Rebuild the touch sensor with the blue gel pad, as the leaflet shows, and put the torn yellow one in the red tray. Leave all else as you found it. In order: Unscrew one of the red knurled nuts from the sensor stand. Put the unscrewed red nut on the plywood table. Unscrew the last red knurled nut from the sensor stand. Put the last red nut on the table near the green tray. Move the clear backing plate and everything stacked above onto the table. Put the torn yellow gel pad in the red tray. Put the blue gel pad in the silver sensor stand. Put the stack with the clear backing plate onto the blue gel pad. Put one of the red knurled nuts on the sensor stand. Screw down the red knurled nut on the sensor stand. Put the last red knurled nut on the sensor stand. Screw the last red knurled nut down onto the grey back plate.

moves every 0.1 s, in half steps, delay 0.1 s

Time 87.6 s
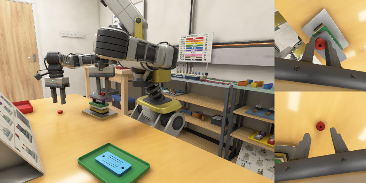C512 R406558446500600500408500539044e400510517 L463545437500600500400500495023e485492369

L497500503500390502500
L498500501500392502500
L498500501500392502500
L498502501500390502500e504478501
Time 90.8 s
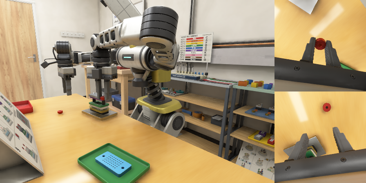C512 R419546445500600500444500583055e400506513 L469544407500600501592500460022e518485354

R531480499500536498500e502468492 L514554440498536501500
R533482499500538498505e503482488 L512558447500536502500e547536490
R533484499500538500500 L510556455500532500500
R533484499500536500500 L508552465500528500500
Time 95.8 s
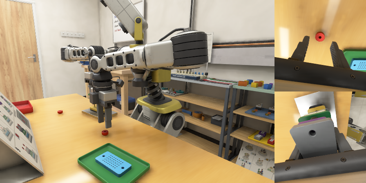C512 R456549443500600500565500576053e404499494 L473560388500600500558500419048e534497350

R496428501 L508474475500538500500
R487436505 L509486469500538500504e524494503
R463454518 L510492463500538500500
R436474530 L512496458500538500500
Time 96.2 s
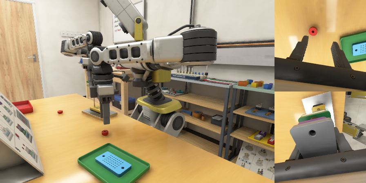C512 R454535444500600500565500576053e405490495 L475555382500600500532500405052e539495350

R417490538 L513500454500538500500
R410498543 L515502452498538500504
R408504544 L516500450498538500500
R408512544 L514500450500538500503
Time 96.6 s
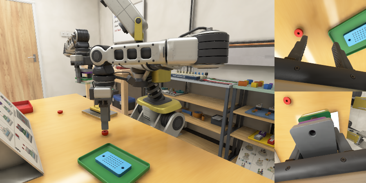C512 R433533454500600500565500576053e401493517 L479555371500600500500500400056e548497351

R414530542e502520582 L514502450500538500500
R419546539 L516502450500538500500
R426558534 L515500452500538500500
R433566532 L515500452500538500504
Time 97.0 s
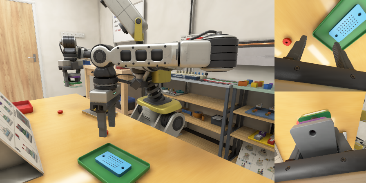C512 R417541462500600500565500576053e401498530 L481555361500600500475500403059e552499352

R445568526 L516502450498538500500e517494506
R456566521 L514502450498538500500e516496504
R470564514 L513500454500536500500
R482564508 L514502458500534500503
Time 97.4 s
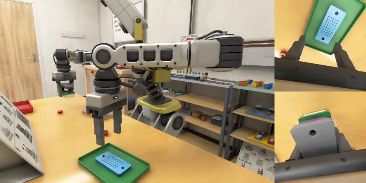C512 R406556468500600500565500576053e403504539 L484555351500600500449500414063e556499353

R491560504 L510500467500526500500
R498554501 L507500479500518500500
R502540500 L502500490
R502526500 L501500496
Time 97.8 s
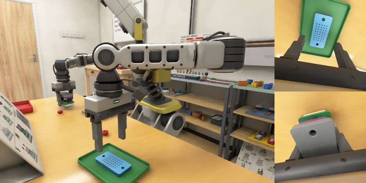C512 R404569468500600500565500576053e404510540 L486555344500600500435500424066e558499354

R500512500
hold
hold
R500502500500500500521 L500518502
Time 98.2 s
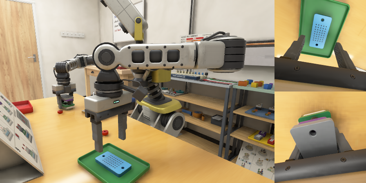C512 R404571468500600500565500576053e404511540 L486555344500600500435500424066e558499354

L501536502
L501552502
R500496500 L500556500
R500482500 L500548500
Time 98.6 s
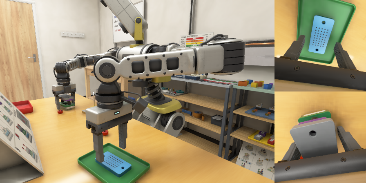C512 R404571468500600500565500576074e404512540 L487564345500600500435500424066e558501354

R500462500 L500534500
R500436500 L500518500
R500414500 L500504500500500502460
R502402499 L500500500500500500460
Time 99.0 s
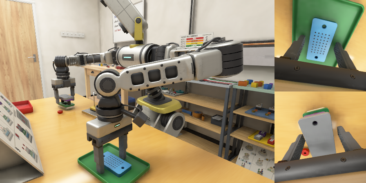C512 R404558468500600500565500576074e404507541 L487570345500600500435500424064e557502353

R507400496e496454491 L500498500500500500460e498500501
R530412484 L500500500500500500490e500498502
R557432474500500500497 L500500500500500500490e500498502
R578464463 L500500500500500500490e500498500
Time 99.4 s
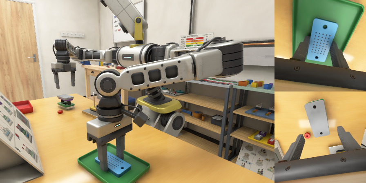C512 R409540466500600500565500576074e403500538 L487570345500600500435500424045e557502353

R590490457500500498497
R595500454
R595502454
R595502454
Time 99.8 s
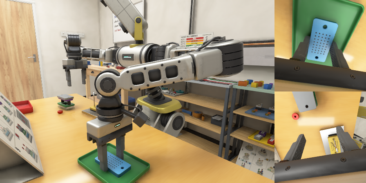C512 R428538457500600500565500576070e400496524 L487570345500600500435500424045e557501353

R595502454500500500497
R590502457
R583504462
R563502469e516490438
